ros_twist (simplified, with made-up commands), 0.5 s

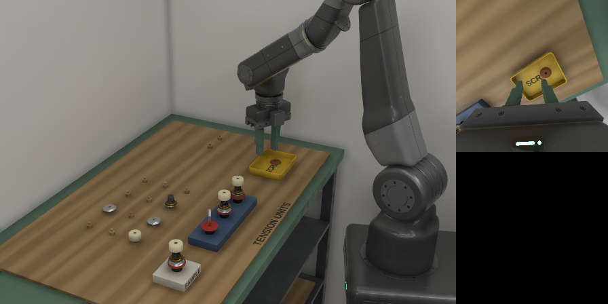R 375 -272 70, 0 1 -100, -72 -69 -1, 38. Camera 285 1140 780, 12 -88 -46, -99 -14 0

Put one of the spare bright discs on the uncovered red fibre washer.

twist: {linear: {x: 0.138, y: 0.176, z: 0.000}, angular: {x: -0.01, y: -0.01, z: 0.52}}
gripper: {position: 0.038}
